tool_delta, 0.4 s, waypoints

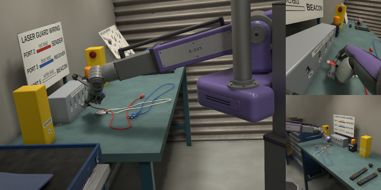R -304 485 1493, -50 86 9, 19 0 98, 0, tips 18 37 104, 19 59 104, 7 33 70, -8 29 64, -17 31 57. Base. Camera 527, -3 29 96, 99 11 0

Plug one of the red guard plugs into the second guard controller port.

R502501503501500499500t501507496i500497498m500500500r500500499l501500500 B500500500
